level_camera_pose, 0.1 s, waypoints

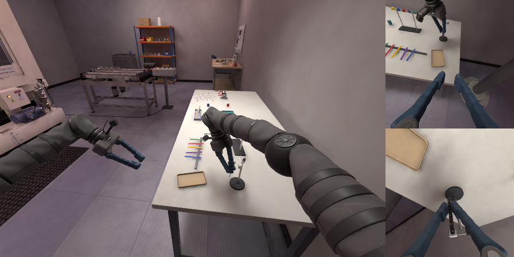R 172 510 505, 35 90 -27, 61 0 79, 8. L -220 429 465, 78 62 -8, -10 -1 -99, 26. Camera 601, 0 51 86, 100 0 0
R543627376535590473561500579008 L445607366578562492490499401026

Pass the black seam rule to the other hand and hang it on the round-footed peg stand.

R545628375535590473561500580000 L445607366578562492490500401026
